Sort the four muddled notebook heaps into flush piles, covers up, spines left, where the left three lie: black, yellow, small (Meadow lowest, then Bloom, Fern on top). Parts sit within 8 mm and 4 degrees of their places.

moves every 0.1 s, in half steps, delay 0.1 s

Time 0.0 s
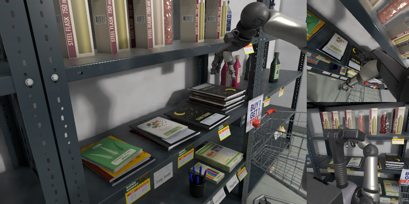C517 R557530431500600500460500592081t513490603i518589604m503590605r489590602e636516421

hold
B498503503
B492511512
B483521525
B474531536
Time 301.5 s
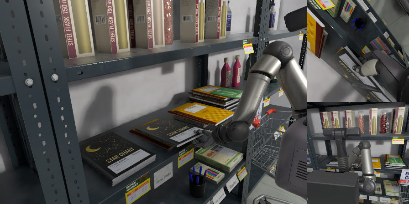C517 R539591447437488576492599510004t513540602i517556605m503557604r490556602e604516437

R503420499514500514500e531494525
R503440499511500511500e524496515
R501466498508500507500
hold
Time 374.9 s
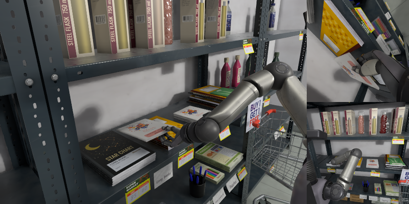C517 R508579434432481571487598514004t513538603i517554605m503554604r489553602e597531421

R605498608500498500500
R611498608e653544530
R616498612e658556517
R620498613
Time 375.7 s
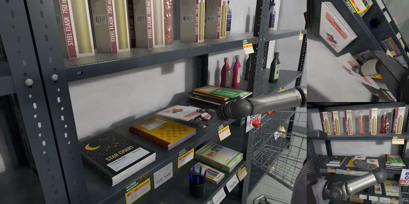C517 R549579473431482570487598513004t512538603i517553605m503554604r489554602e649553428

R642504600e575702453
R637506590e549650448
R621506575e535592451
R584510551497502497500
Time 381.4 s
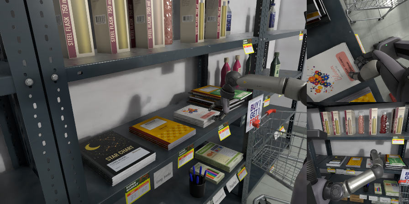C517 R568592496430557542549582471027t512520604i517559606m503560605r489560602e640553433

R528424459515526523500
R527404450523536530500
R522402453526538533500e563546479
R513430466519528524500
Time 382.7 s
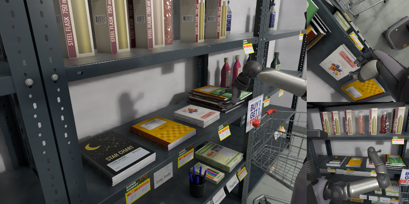C517 R575571488434534567524594476027t512520604i517559606m503560605r489560602e657560431

B512445501
B512447501
B510454500
B507466500
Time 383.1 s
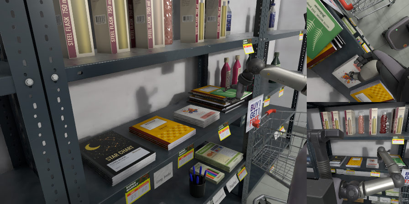C517 R588572510434534566524594476027t512520604i517559606m503560605r489560602e669560450

B504482500
hold
hold
hold
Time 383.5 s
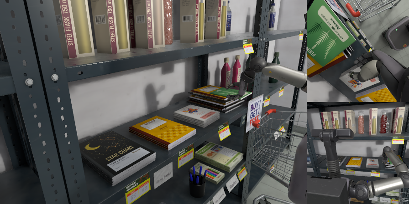C517 R594572518434534566524594476027t512520604i517559606m503560605r489560602e674560458

hold
hold
hold
hold
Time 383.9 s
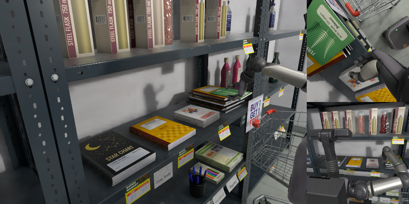C517 R593572517434534566524594476027t512520604i517559606m503560605r489560602e674560458

R529494513
R563490532499500497500
R598486552497500497500
R612488559495500496500e519538494
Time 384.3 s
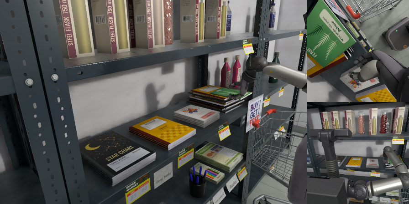C517 R597571519434535566525594476027t512520604i517559606m503560605r489560602e675562457

R623494565
R627506567497500497500
R616516561498500495500
R595520548498500495500
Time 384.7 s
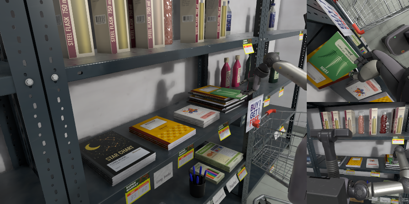C517 R618571530434537565526593473027t512520604i517559606m503560605r489560602e678568456

R558516528
R525508514
R506502502
hold
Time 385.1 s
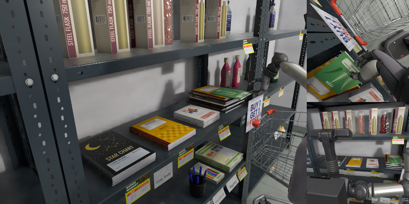C517 R631574537434539564528592472027t512520604i517559606m503560605r489560602e679570456

hold
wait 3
R496496499
hold
hold
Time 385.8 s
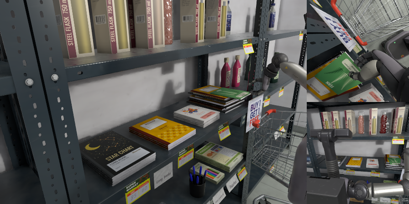C517 R631573537435540565528592472027t512520604i517559606m503560605r489560602e679570456

R499500497
hold
R499502497498500499500
R500518500494500493500
R499536502488502487500
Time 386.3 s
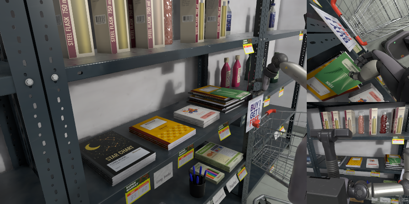C517 R631574537435540565528592472027t512520604i517559606m503560605r489560602e679570456

R497548501485500484500
R496546500485500484500
R497532501487500489500
R498516499494500493500
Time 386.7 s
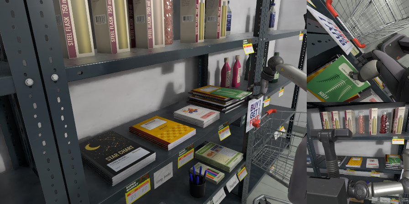C517 R631581537438550561535587465027t512520604i517559606m503560605r489560602e678568457

hold
hold
hold
R491498507
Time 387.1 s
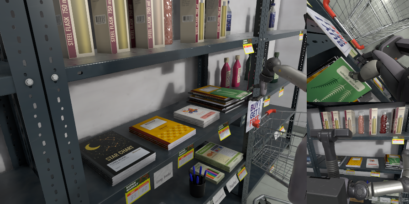C517 R630583537440553560538585463027t512520604i517559606m503560605r489560602e677567457

R481498516
R471498526
R468498529
R471496526
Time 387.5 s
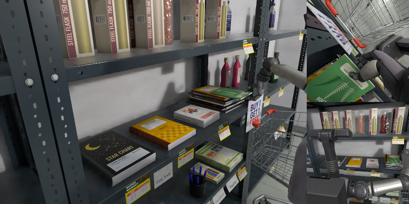C517 R627583540440553560538585463027t512520604i517559606m503560605r489560602e674565458

R478496519501500503500
R488492508511500511500
R500486500523502524500
R507478492540500541500
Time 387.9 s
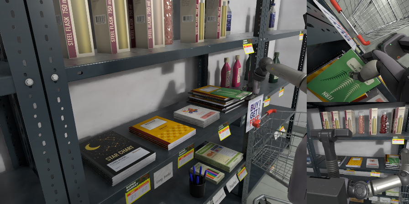C517 R624583544438549561535587465027t512520604i517559606m503560605r489560602e670561460

R511470487551500553500
R509470486551500551500i500500499
R507472488542500541500t500503500i500494499m500496500r500495500
R503482493526500527500t500504500m500495500
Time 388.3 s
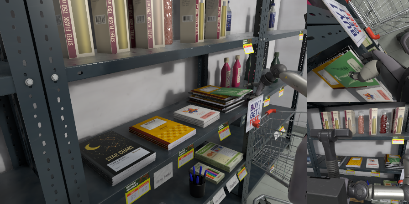C517 R625578543430517570512599488027t512520604i517559606m503560605r489560602e682577454

Rt500504500i501500500m500495500r500495500
Rt500504500i500503500m500495500r500495500
Rt500503500i500503500m500497500r500495500
Rt500503500m500500499r500494500
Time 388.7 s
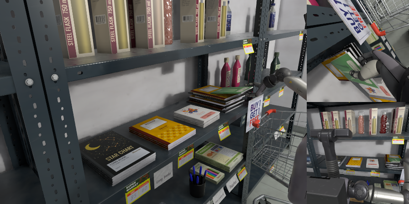C517 R626575542429500571500600500019t512525604i518558605m503554606r489554602e685584451

Rt500504500r500494500
Rt500504500m500501500r500500499
Rt500504500
Rt500504500m500501500
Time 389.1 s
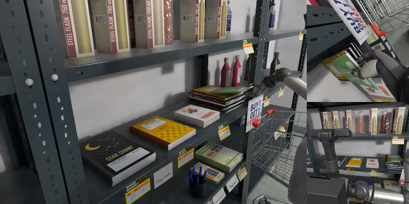C517 R626575542429500571500600500016t513528604i518559605m503555605r489550603e685584451

Rt500504500
Rt500504500
Rt500504500
Rt500504500r501500500
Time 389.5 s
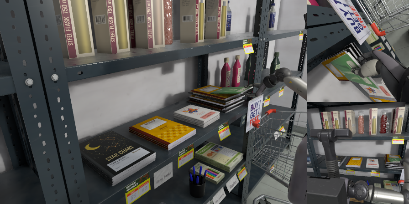C517 R626575542429501571500600499011t513533604i518559605m503555605r489553602e685584451

Rt500502499i500498500m500499500
Rt501510496i500493499m500496499r500498500
Rt502517492i500489497m500494498r500497499
Rt502519491i499489497m500494498r500496499
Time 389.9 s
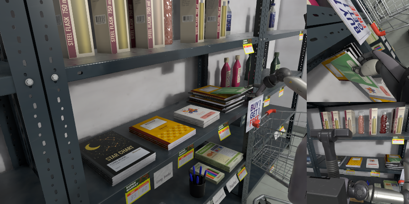C517 R626576542429501571500600499005t513537603i518555605m503555605r489554603e685584451

Rm500493498r501495498
hold
R499498497i500491497
Ri500490497m501494498r500497499
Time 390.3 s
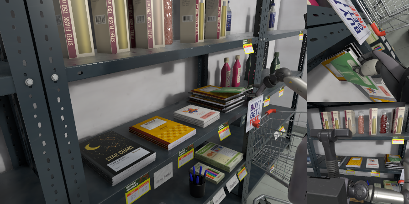C517 R626576542429501571500600499003t513538603i517554605m503554605r490553602e685584451

hold
hold
R499494497502500501500
R501484496508500507500
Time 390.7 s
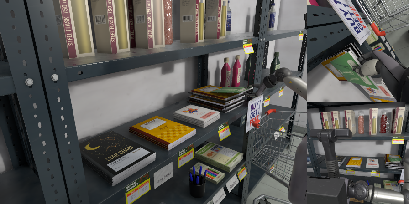C517 R626576542429501571500600499003t513538603i517554605m503553605r490553602e685584451

R501468496514500514500
R502458494520500520500
R502452494521500523500
R501466496517500517500
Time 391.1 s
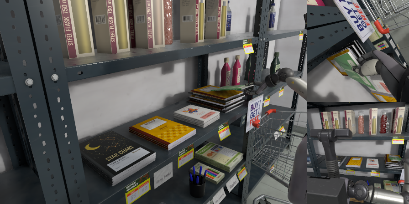C517 R626570542430489570493599508003t513538603i517554605m503553605r490552602e685586450

R501480498509500510500
R499492497
hold
hold
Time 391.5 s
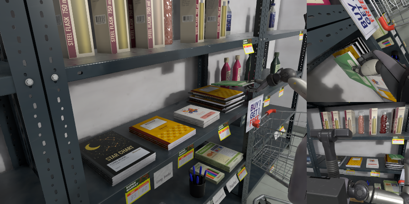C517 R627567541431481570487598513003t513538603i517554605m503553605r490552602e686589449

R461498485
R420498468
R382498449
R371498434
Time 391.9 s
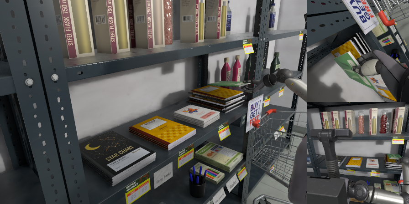C517 R619567539431481570487598513003t513538603i517554605m503553605r490552602e686588449

R376500426
R389500420
R399500415
R404498409
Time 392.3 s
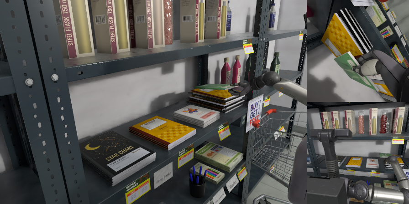C517 R600567528431481570487598513003t513538603i517554605m503553605r490552602e684583452

R405498394
R410498381
R425498382t500518491i500491497
R442502397
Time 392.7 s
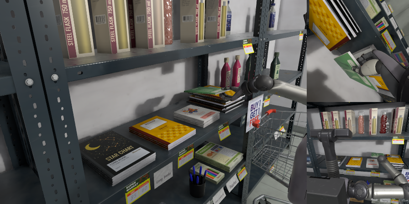C517 R582567509431481570487598514003t513538603i517554605m503553605r490552602e681576455

R465518434496500499500
R482538468492500493500
R492566493486500486500
R496582500481500482500
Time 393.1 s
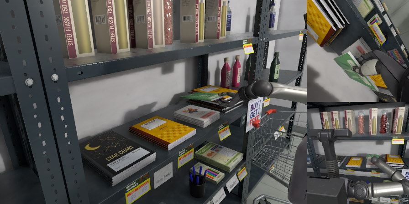C517 R576571498430485570490599511003t513538603i517554604m503553605r490552602e678570457

R497582501483500483500
R497566501486500486500
R498542499491498490500
Rt500513494i500493498m500495498r500498500
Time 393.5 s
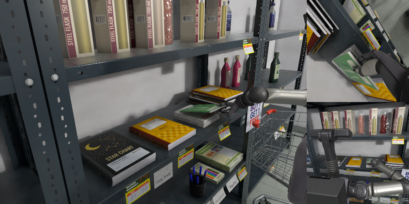C517 R576584498430498571498600502003t513538603i517554604m503553605r490552602e677570457

Rt500504498i500498499m500498499r500499500
Rt500499500i500501500m500501500r500500499
Rt500498500i500503500m500502500r500501499
Rt501497500i500504500m500503500r500503500
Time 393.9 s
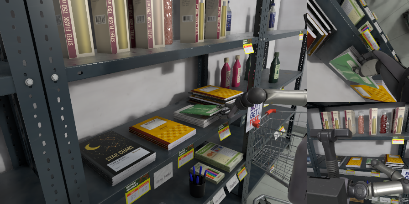C517 R576586498429501570501600499006t512536604i518555604m503554605r489554602e677570458

Rt500496500i500505500m500504500r500504500
Rt500486501i500507501m500508500r500507500
Rt500487501i500504501m500508500r500508500
Rt500489501i500501501m500507500
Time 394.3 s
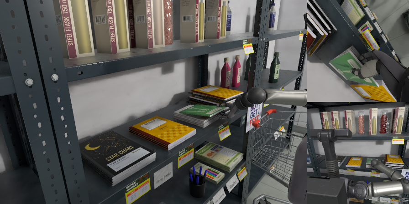C517 R576586498429501570500600499020t513528604i518561605m503561605r489560602e677570458

Ri500498500m500501500
Rt500497500m500497500r500498500
Rm500494500r500496500
R498500499498502499500i500498500
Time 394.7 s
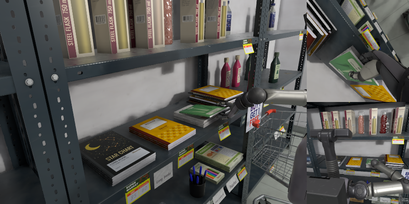C517 R576586498429501570500600499029t513520605i518562605m503563605r489563602e677570458

R498502499494502493500i500498500
R496508500487500484500m500498500
R494512504474500473500i500500499
R491518507465500463500i500501500
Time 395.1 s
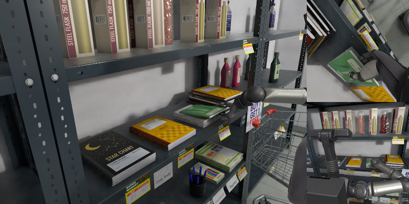C517 R575588499430508571506600494028t513520605i518560605m503560605r489560602e676568458

R491518507459500457500e439436520
R489520507457500456500
R490516505463500463500i500498500m500499500
R491512501472500472500r500499500
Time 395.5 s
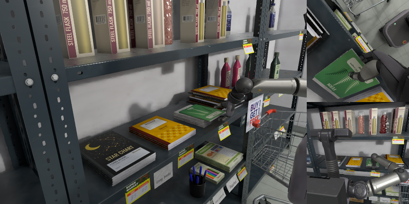C517 R574592500435537566526593474028t513520605i518561605m503559605r489560602e666558461

R497506497
R505502491494500493500
R514500486
R521498478
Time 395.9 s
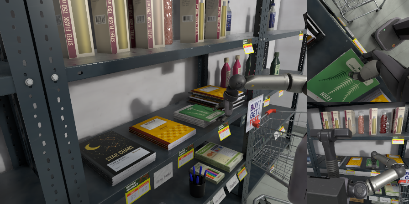C517 R574594500440553560537585463027t513520605i518559605m503559605r489559602e660553463

R525498473500500500500
R528492466502500501500
R526462448508500507500
R520424430515500516500
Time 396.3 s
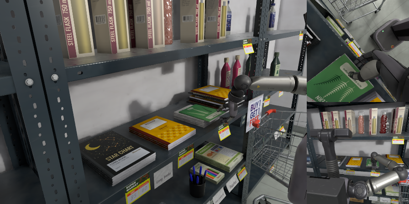C517 R579593495440552560537585463027t513520605i518559605m503559605r489559602e665556462

R501396430521500523500
R485394443523500524500
R478424466
R487460484508500507500
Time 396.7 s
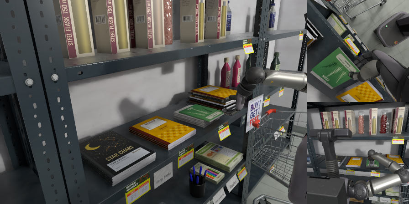C517 R579577484435537566526593474027t513520605i518559605m503559605r489559602e670556459

hold
hold
hold
hold
Re495514507
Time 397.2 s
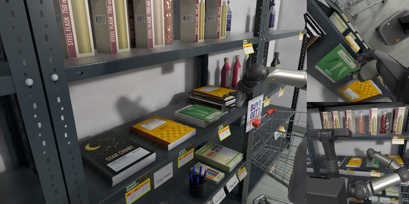C517 R578574484434534567524594476027t513520605i518559605m503559605r489559602e669554458

Re493526512
Re494532515
Re490532515
Re491528514
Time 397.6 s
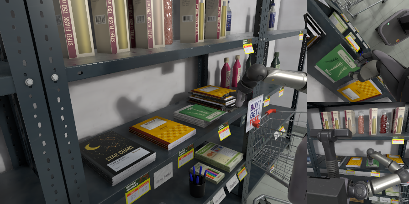C517 R578574484434535567524594475027t513520605i518559605m503559605r489559602e668557460

R499500497e491530514
Re489528513
Re489526511
Re489528511
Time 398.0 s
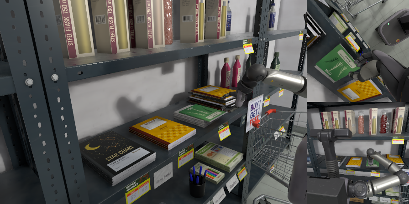C517 R578574483434535567524594475027t513520605i518559605m503559605r489559602e667562462

Re489530511
Re489530511
Re488528510
hold
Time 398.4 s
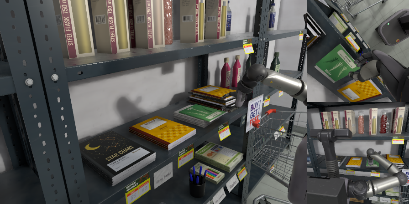C517 R578574483434535567524594475027t513520605i518559605m503559605r489559602e665566464

hold
hold
hold
hold
B504496500
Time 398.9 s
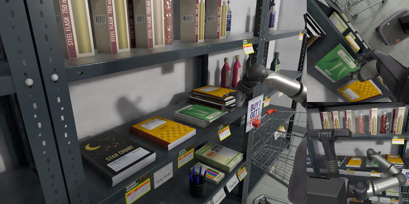C517 R578574483434535567524594475027t513520605i518559605m503559605r489559602e663569465

B512485500
B523473500
B531463499
B534460499
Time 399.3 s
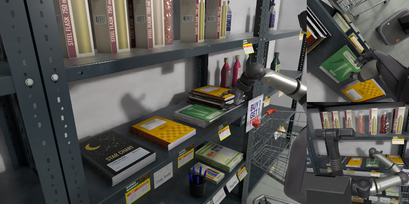C517 R578573492434534567524594476027t513520605i518559605m503559605r489559602e664569472

B531463499
B524471500
B514483500
hold
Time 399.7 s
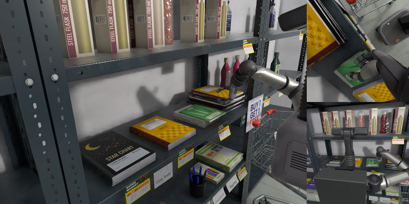C517 R580574513434535567524594475027t513520605i518559605m503559605r489559602e666569492

hold
hold
hold
hold
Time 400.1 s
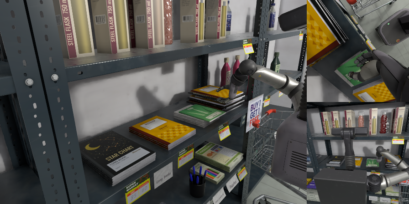C517 R580574512434534567524594476027t513520605i518559605m503559605r489559602e666569494

hold
hold
R510494519519488490500
R522488543536474479500
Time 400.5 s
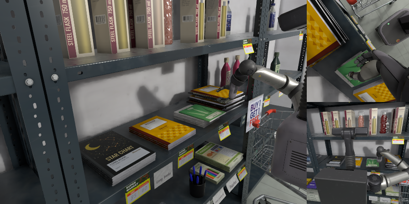C517 R580574512434534567524594476027t513520605i518559605m503559605r489559602e666569494

R532486568553462467500
R534486581562456461500
R524490595564454456500
R513494607562454453500
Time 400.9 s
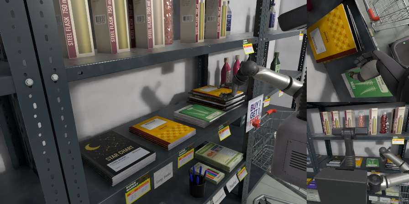C517 R585572524426528561543589512027t513520605i518559605m503559605r489559602e671570492

R499496623560452448500
R487496638559452445500
R474496648558450443500
R464498653555450444500
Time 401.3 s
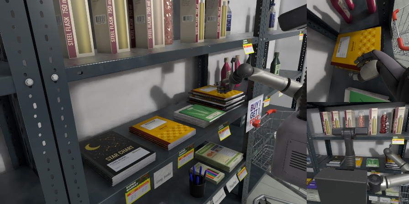C517 R585571545419533549558562554027t513520605i518559605m503559605r489559602e672571491

R453498647548454447500e434498529
R448498639539458453500e415496532
R438498626526466454500e389490533
R433502616513472454500
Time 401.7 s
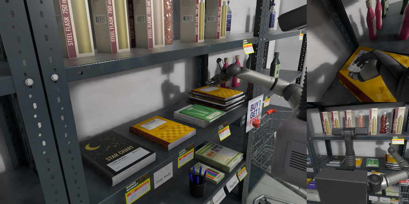C517 R578571570420548537553526581027t513520605i518559605m503559605r489559602e662571496

R433506599505478457500
R442508574501484464500
R453508557500488470500
R460510543499492474500
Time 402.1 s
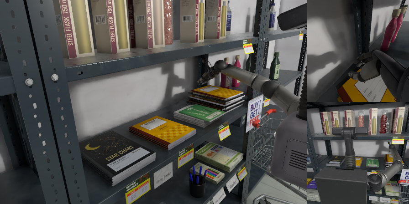C517 R569573587430566529546511588027t513520605i518559605m503559605r489559602e639566500

R473518526
R484526509499498491500
R496530500
R501526496
